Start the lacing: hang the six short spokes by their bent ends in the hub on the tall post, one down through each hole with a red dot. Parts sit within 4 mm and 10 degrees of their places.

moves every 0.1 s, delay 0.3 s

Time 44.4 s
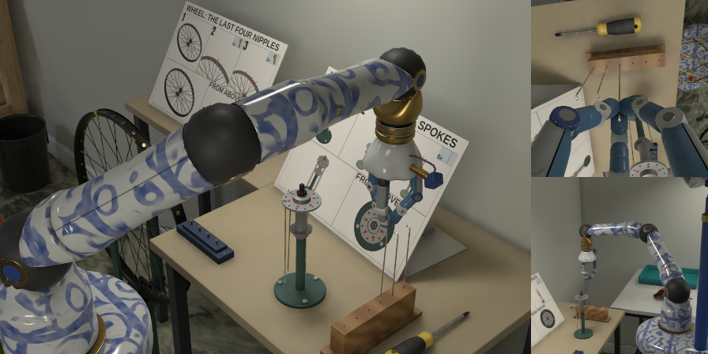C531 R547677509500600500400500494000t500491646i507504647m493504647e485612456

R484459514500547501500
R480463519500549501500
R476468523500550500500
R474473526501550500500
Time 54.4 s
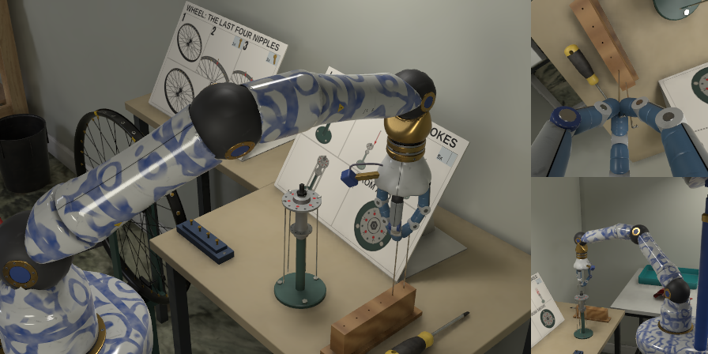C531 R552687514500600500533500594001t500492646i507504647m493504646e486611470

R493453502499472500500
R489454504499464500500e495493501
R484456506499458500500
R477460508499454500500
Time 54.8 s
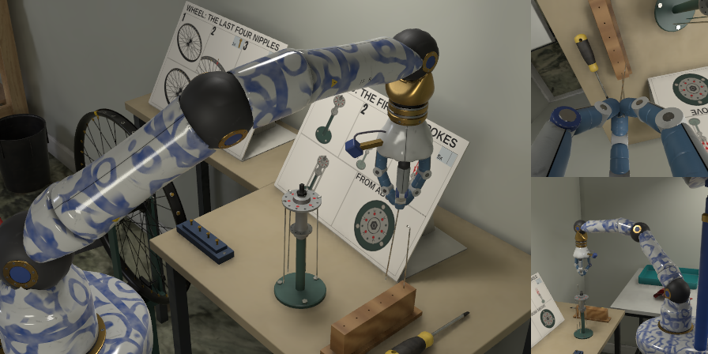C531 R551670515500600501510499599001t500492646i507504647m493504646e483608470

R471464511499451500500
R465469513500450501500
R461474514500451501500e485486492
R459480516499452500500e485486491
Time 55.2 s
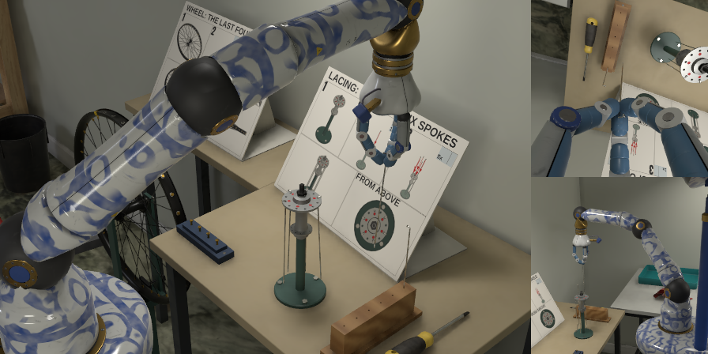C531 R544652518501600500450501586001t500492646i507504647m493504646e479603470

R458484516499455500500e485487492
R460489515500461501500e487489493
R465493513500468501500e490492494
R472497511500476501500
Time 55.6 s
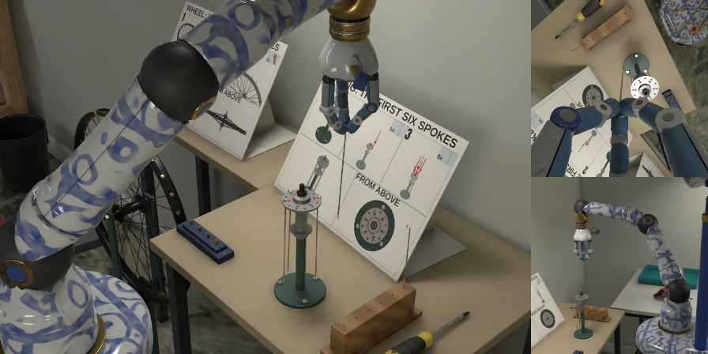C531 R527642524501600500405501533001t500492646i507504647m493504646e472597467

R479499508500483501500m501499500
R487500505500490501500
R493500503500495501500
R496501502
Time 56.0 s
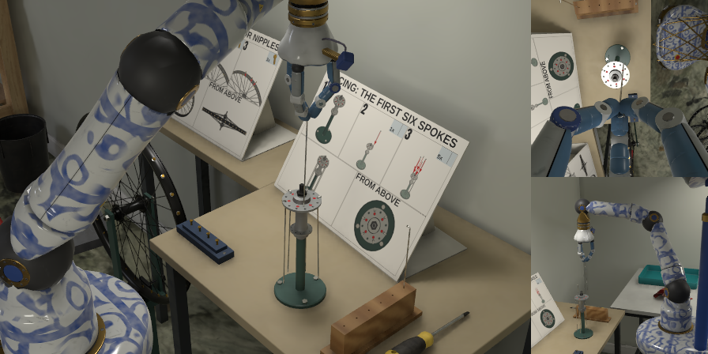C531 R514639529501600500401501490001t500492646i507504647m493504646e467592465

hold
hold
hold
R501500501
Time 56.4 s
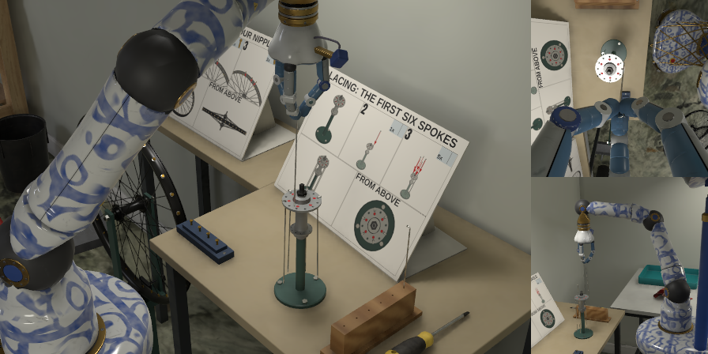C531 R511639530500600500401500483001t500492646i507504647m492504647e466592464

R501501503
R501502503
R501502503
R501503503
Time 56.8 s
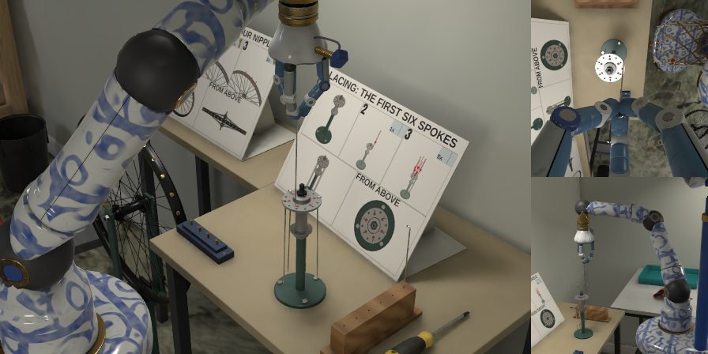C531 R511639531500600500401500483001t500492646i507504647m492504647e466592464

R501503503
R501502502
hold
hold
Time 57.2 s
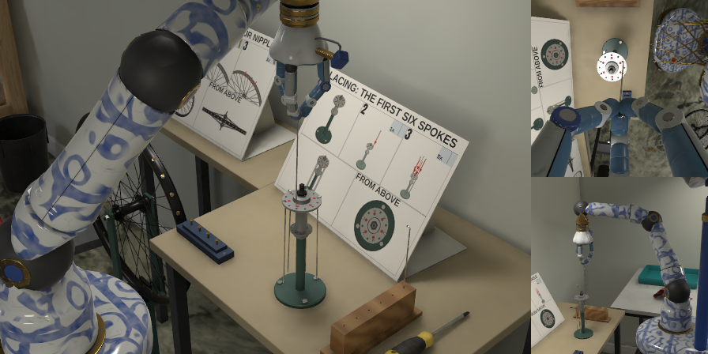C531 R511640532500600500401500483001t500492646i507504647m492504647e467592466

R499501500
R499503500m502499499
R500505499
R500505499
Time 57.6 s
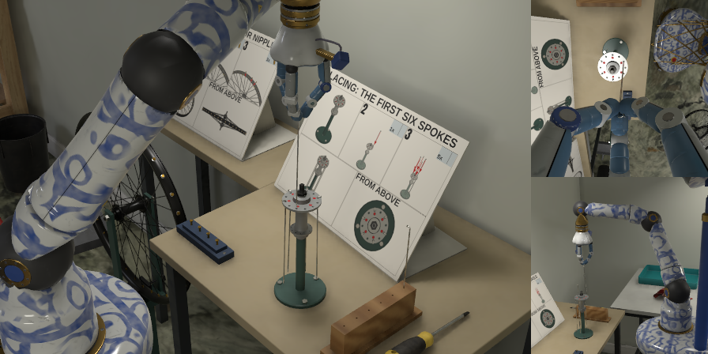C531 R511641533500600500401500483001t500492646i507504647m492504647e468593466

R500503500m501499499
hold
hold
hold
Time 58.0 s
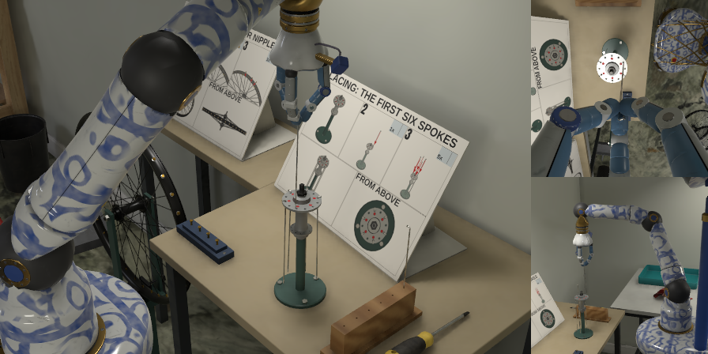C531 R511642532500600500401500483000t500492646i507504647m493504646e468593465

R500498500
R500497500
hold
R500499500
hold
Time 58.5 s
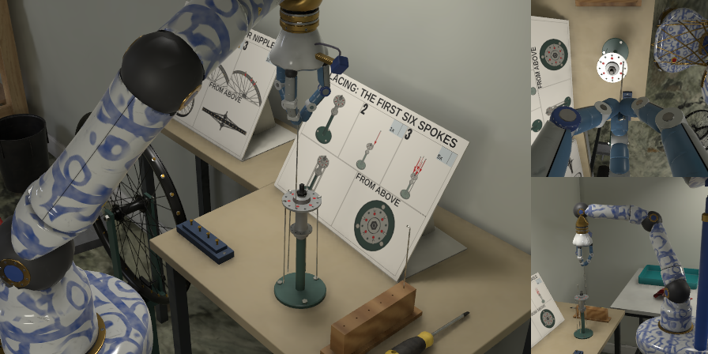C531 R511642532500600500401500483000t500492646i507504647m493504646e468593465

hold
R500499498
R499499496
R499500496
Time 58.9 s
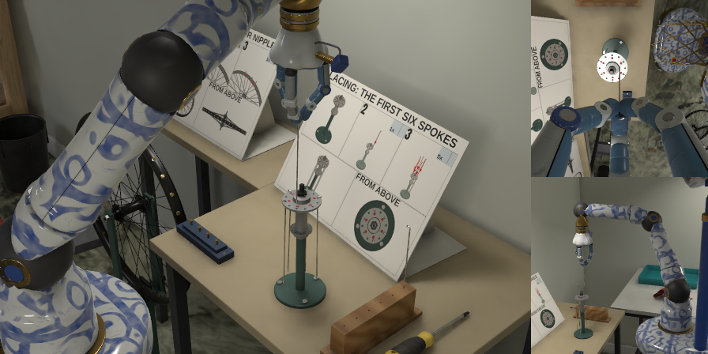C531 R511642533500600500401500483000t500492646i507504647m493504646e468593465

R500500496
R500500496
R499499496
hold
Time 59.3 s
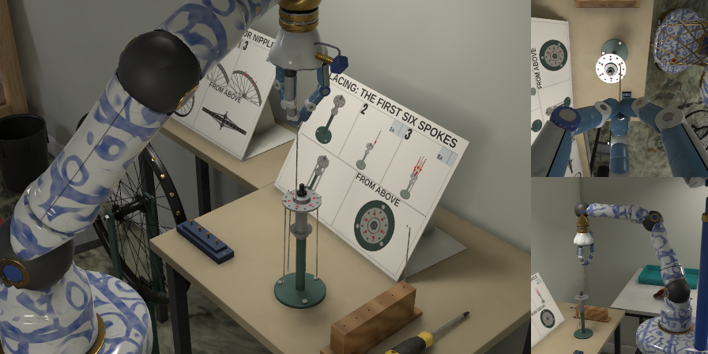C531 R511642531500600500401500483000t500492646i507504647m493504646e467592464

R500500499
Ri500499499
hold
hold
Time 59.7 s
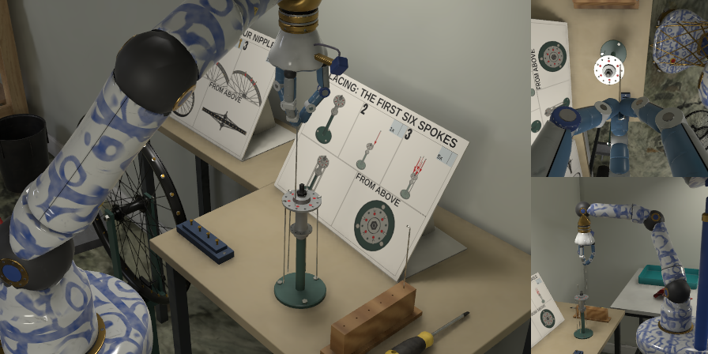C531 R511642530500600500401500483000t500492646i507504647m493504646e466592463

hold
R500499499i499499500
hold
R499500499
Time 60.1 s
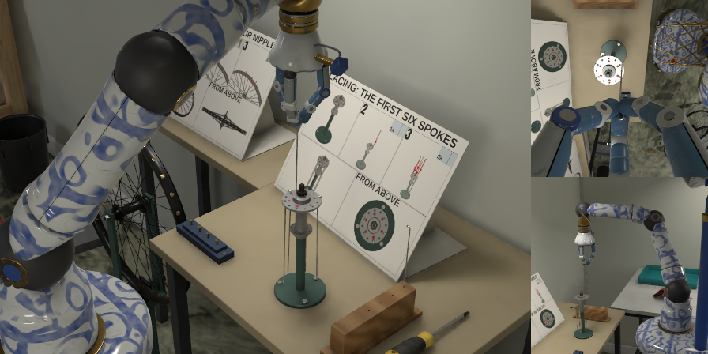C531 R511642530500600500401500483001t500492646i508504646m493504646e466592463

R499501499
hold
R500500499
hold
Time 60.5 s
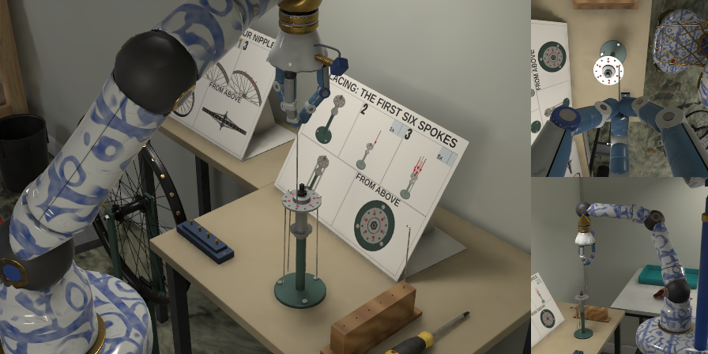C531 R511642529500600500401500483001t500492646i508504647m493504646e466592463

hold
hold
R500500500
R501502500
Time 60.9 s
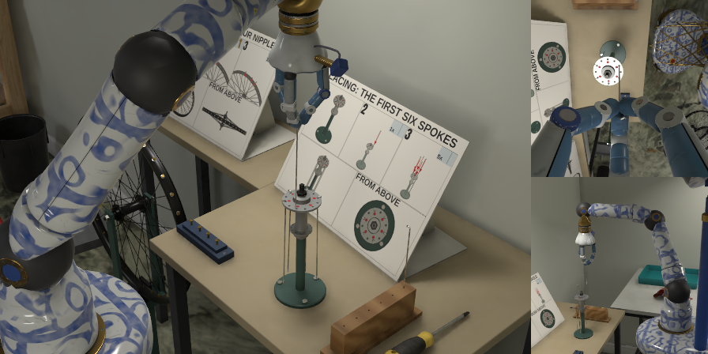C531 R511642529500600500401500483001t500492646i507504647m493504646e466592463

R501504500
R500505500
hold
R500501499
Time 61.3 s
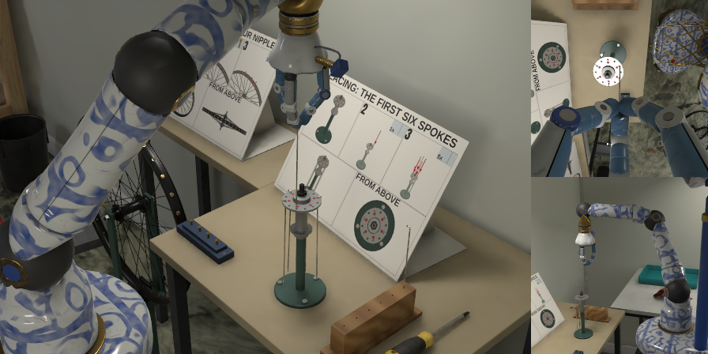C531 R511643529500600500401500483001t500492646i507504647m493504646e466592463

Ri499500499
hold
R500502500
R500513501
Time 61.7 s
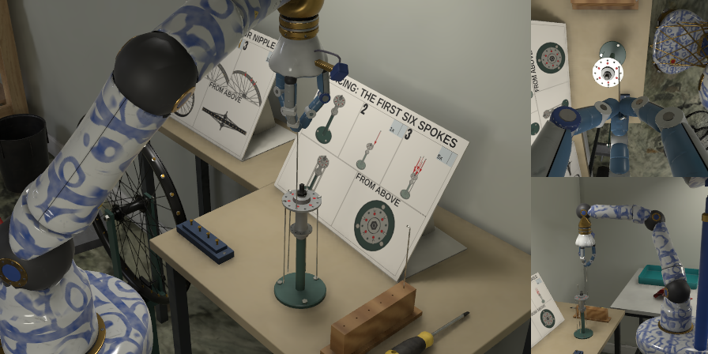C531 R511644529500600500401500483001t500492646i507504647m493504646e466592462

R500527501
R500540500
R500547500500499499500
R499550501e512511493
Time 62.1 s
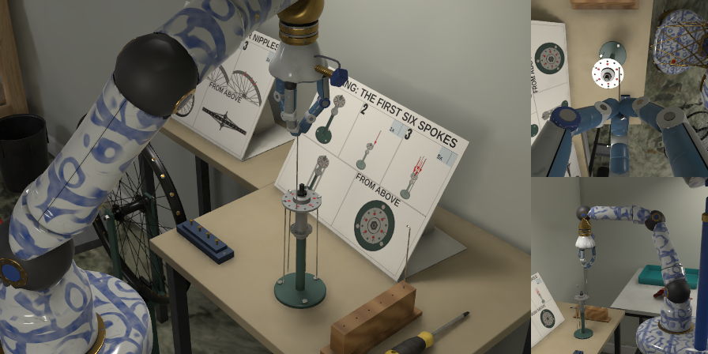C531 R511646529500600500401500483001t500492646i507504646m493504646e466592462

R499549501e514513495
R500543501e512511497
R500535501501499500500m501500500e509508499
R499526500i499499500e507506499
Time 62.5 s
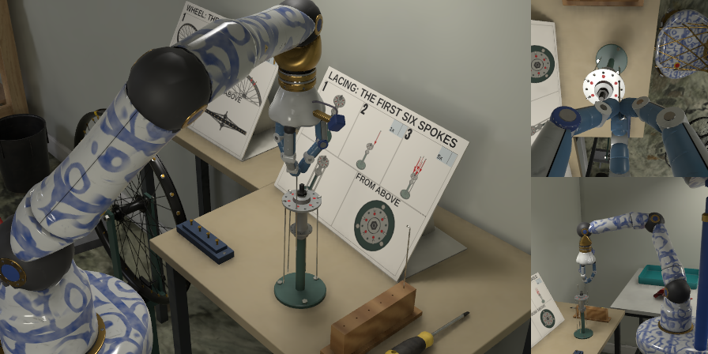C531 R510668530500600499402500482001t500492646i507504646m493504646e470595460

R500517500
R500508500
hold
hold
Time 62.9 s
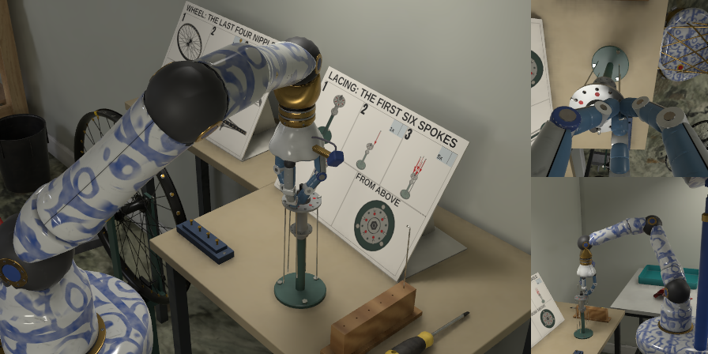C531 R510682530500600500402500481001t500492646i507504647m493505647e475599459

hold
hold
Rt500501500i500501500m501500500
Rt500499500i501501500m499501500
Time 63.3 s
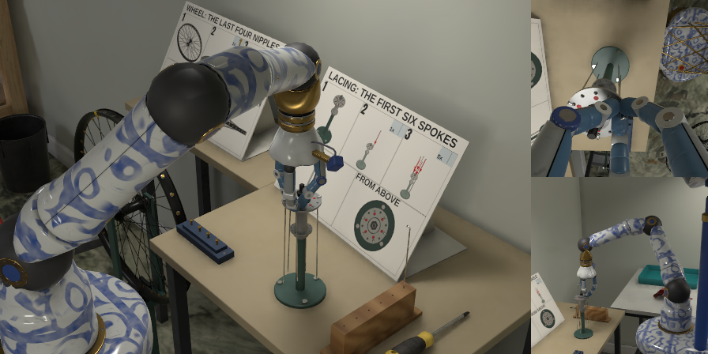C531 R510683530500600500402500481001t500492646i507504647m493505647e475600459

Rt500498500i502501500m498501500
Rt500497500i502501500m497501500
Rt500495500i505502500m496502500
Rt500493500i507504500m494503500
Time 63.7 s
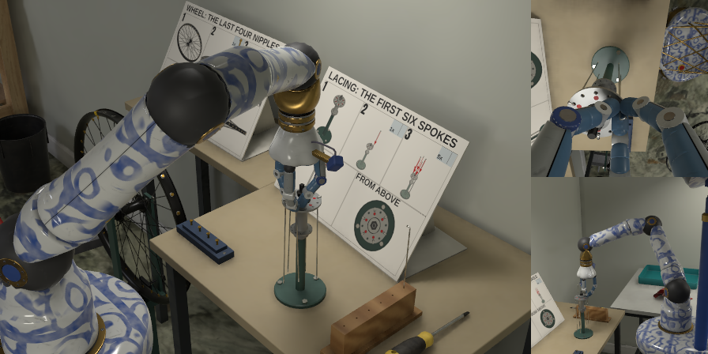C531 R510683530500600500402500481002t500491646i508505647m492505647e475600459

Rt500494500i505503500
Rm496502500
hold
R500493500
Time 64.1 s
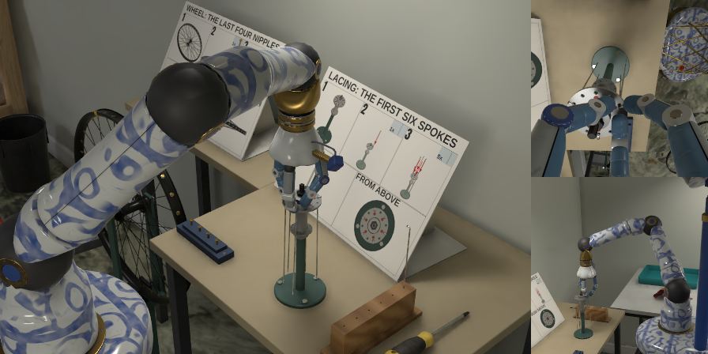C531 R510683530500600500402500481011t500486646i512507647m489507646e475600459

R500482500
R507475498
R521474495
R535482493
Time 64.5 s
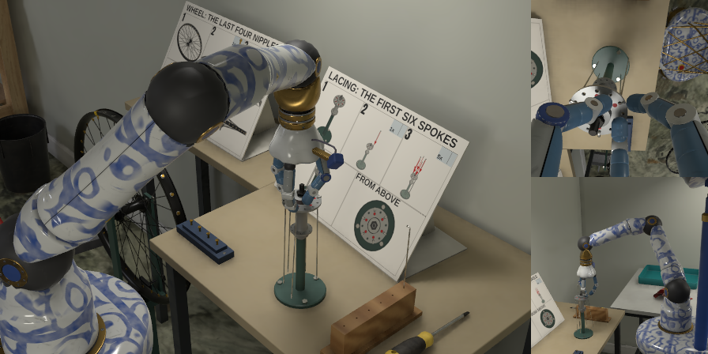C531 R510681530500600500402500481019t500483646i515508647m485509647e475600459

R545494491
R550503489
R552507489500501499500
R551508489
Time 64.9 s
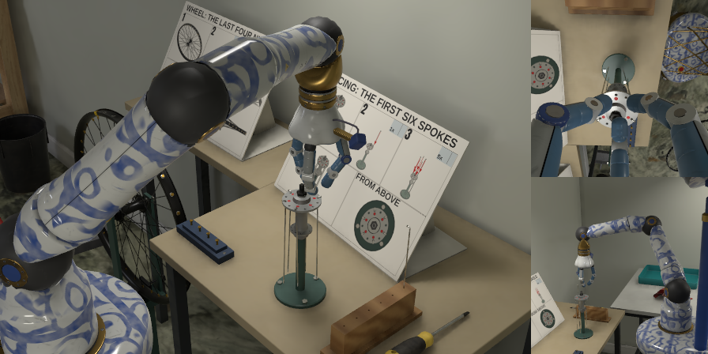C531 R521672528500600500402500481019t500483646i515509647m485509647e475600460

R551509489499501499500
R548514490
R541521492
R530526493
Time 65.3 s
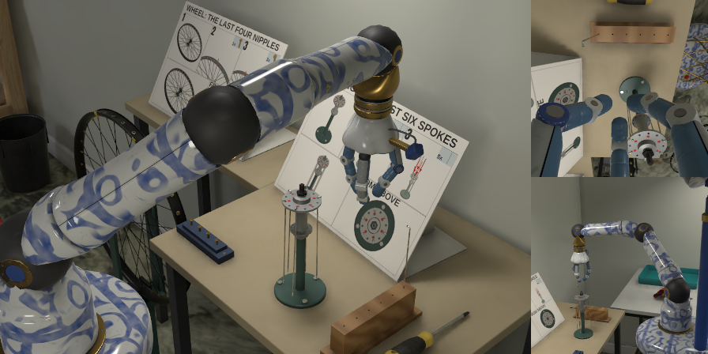C531 R540674524499600501402499482019t500483646i515509647m485509647e484610464

R516528497e510520501
R506526499
R501521500
R500513500
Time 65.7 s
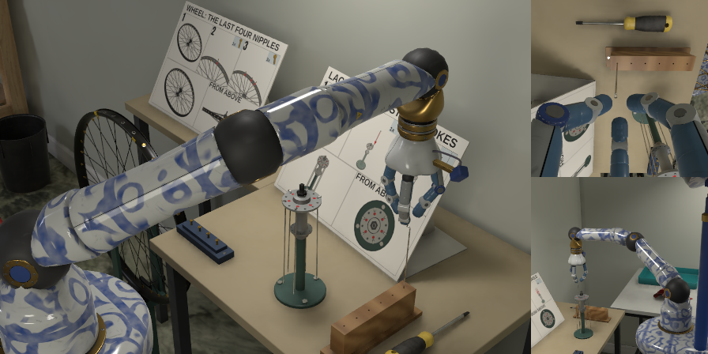C531 R557683519499600500402499483019t500483646i515509647m485509647e492622471

hold
hold
hold
hold
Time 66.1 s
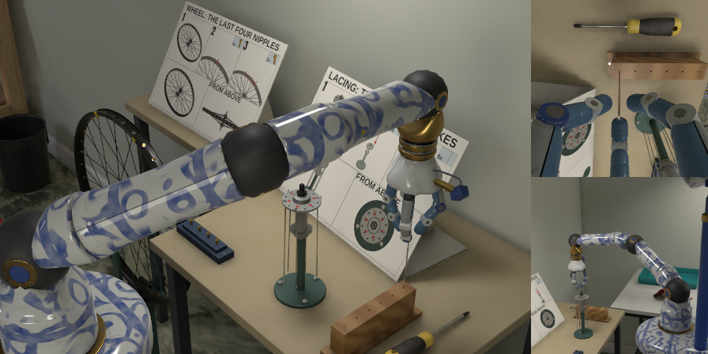C531 R558691520500600500402500482019t500483646i515509647m485509647e494626470

R501500499t500502500i497498500m502499500
R501500498t500505500i495497500m504497500
hold
Rt500505500i495497499m504497500
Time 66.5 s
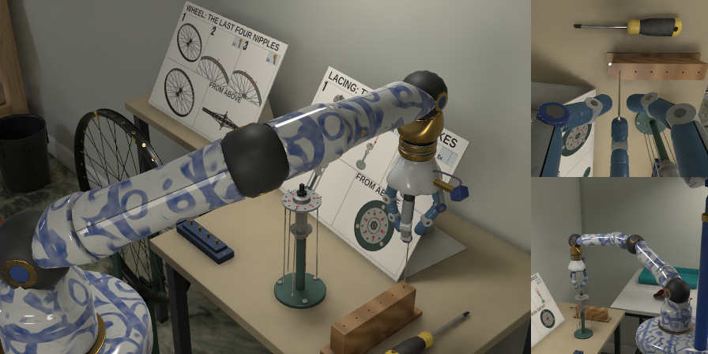C531 R558691520500600500402500482019t500483646i515509647m485509647e494626469

Rt500505500i495497500m505498500
Rt500505500i495497500m505498500
Rt500505500i495497500m505497500
Rt500503500i498499499m505497499
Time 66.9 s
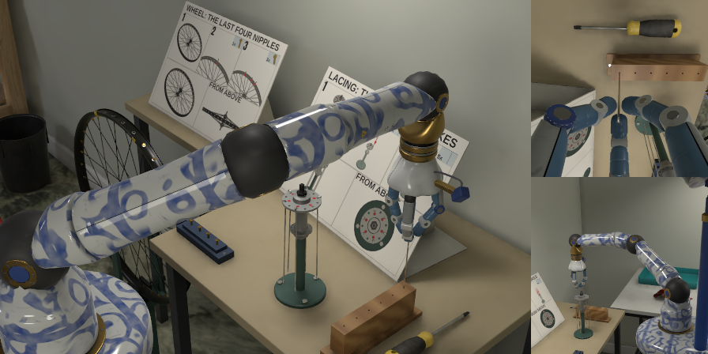C531 R558691519500600500402500482007t500489646i509505647m489506647e494626469

Rt500500499i498499498m502499498
Rt500500499
hold
hold
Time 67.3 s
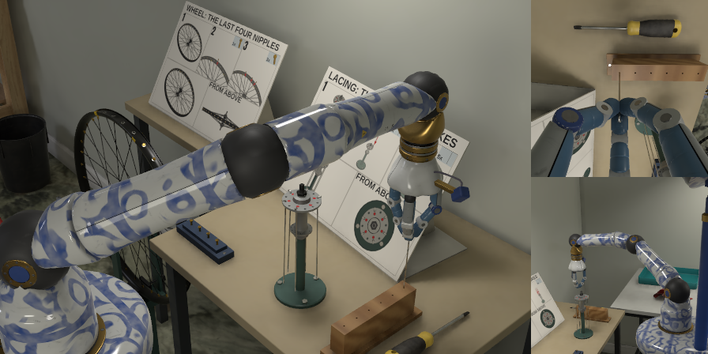C531 R558691519500600500402500482000t500492647i506504648m492505648e494626469

Rm501499500
Ri499499500
R500498500
R500496500
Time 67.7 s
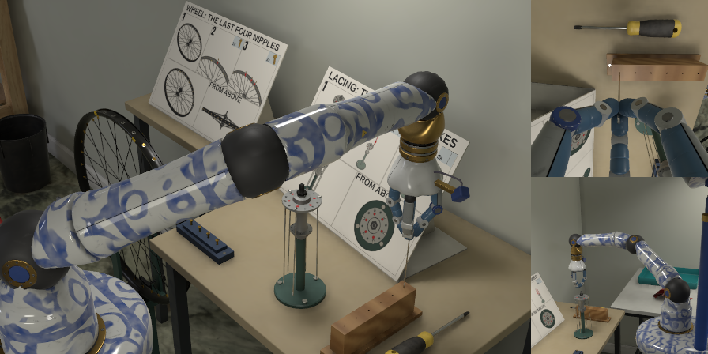C531 R558691519500600500402500482000t500491647i506504646m492505646e494626469

R500492500
R500488500500501500500
R500482500501502500500
R500477500501504500500
